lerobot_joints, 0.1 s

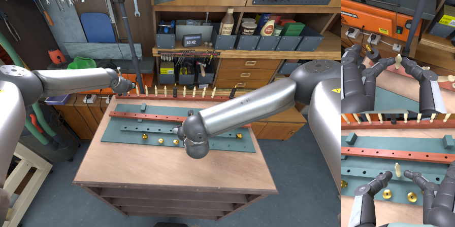R joints 95 15 -119 120 -69 -61 -83, 550 -40 100, 78 11 -62, 13 -99 0, 23, tips 0 -21 145, 23 101 131, 0 19 146, -23 100 131. L joints 93 29 -124 66 -29 -28 -129, 839 307 98, 76 19 -62, 25 -97 0, 7, tips 0 13 145, 23 -78 145, 0 -12 146, -23 -79 144. Torso joints 882. Base. Head 3 48. Camera 136 5 647, 67 3 -74, 5 -100 0
{"right_j1.pos": 95.2, "right_j2.pos": 15.5, "right_j3.pos": -119.4, "right_j4.pos": 120.2, "right_j5.pos": -68.7, "right_j6.pos": -61.2, "right_j7.pos": -82.6, "right_grip.pos": 18, "right_thumb_x.pos": 0.0, "right_thumb_y.pos": -21.2, "right_thumb_z.pos": 144.7, "right_index_x.pos": 23.0, "right_index_y.pos": 101.0, "right_index_z.pos": 130.7, "right_middle_x.pos": 0.0, "right_middle_y.pos": 19.1, "right_middle_z.pos": 146.2, "right_ring_x.pos": -23.0, "right_ring_y.pos": 100.1, "right_ring_z.pos": 131.5, "left_j1.pos": 92.8, "left_j2.pos": 29.2, "left_j3.pos": -124.0, "left_j4.pos": 66.3, "left_j5.pos": -29.4, "left_j6.pos": -27.6, "left_j7.pos": -129.0, "left_grip.pos": 6, "left_thumb_x.pos": 0.0, "left_thumb_y.pos": 13.4, "left_thumb_z.pos": 144.5, "left_index_x.pos": 23.0, "left_index_y.pos": -78.0, "left_index_z.pos": 144.8, "left_middle_x.pos": 0.0, "left_middle_y.pos": -11.6, "left_middle_z.pos": 145.9, "left_ring_x.pos": -23.0, "left_ring_y.pos": -78.9, "left_ring_z.pos": 144.3, "t1.pos": 881.6, "forward.pos": 0.0, "left.pos": 0.0, "turn_left.pos": 0.0, "pan.pos": 2.9, "tilt.pos": 47.7}

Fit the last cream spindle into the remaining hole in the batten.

{"right_j1.pos": 95.1, "right_j2.pos": 15.9, "right_j3.pos": -121.0, "right_j4.pos": 117.7, "right_j5.pos": -62.2, "right_j6.pos": -61.0, "right_j7.pos": -88.6, "right_grip.pos": 18, "right_thumb_x.pos": 0.0, "right_thumb_y.pos": -21.3, "right_thumb_z.pos": 144.7, "right_index_x.pos": 23.0, "right_index_y.pos": 102.9, "right_index_z.pos": 128.8, "right_middle_x.pos": 0.0, "right_middle_y.pos": 19.2, "right_middle_z.pos": 146.2, "right_ring_x.pos": -23.0, "right_ring_y.pos": 102.5, "right_ring_z.pos": 129.0, "left_j1.pos": 92.8, "left_j2.pos": 29.2, "left_j3.pos": -124.0, "left_j4.pos": 66.2, "left_j5.pos": -29.4, "left_j6.pos": -27.6, "left_j7.pos": -129.0, "left_grip.pos": 0, "left_thumb_x.pos": 0.0, "left_thumb_y.pos": 1.6, "left_thumb_z.pos": 139.1, "left_index_x.pos": 23.0, "left_index_y.pos": -78.9, "left_index_z.pos": 144.8, "left_middle_x.pos": 0.0, "left_middle_y.pos": 7.6, "left_middle_z.pos": 136.9, "left_ring_x.pos": -23.0, "left_ring_y.pos": -78.6, "left_ring_z.pos": 144.5, "t1.pos": 881.6, "forward.pos": 0.1, "left.pos": 0.1, "turn_left.pos": 0.0, "pan.pos": 2.9, "tilt.pos": 47.7}
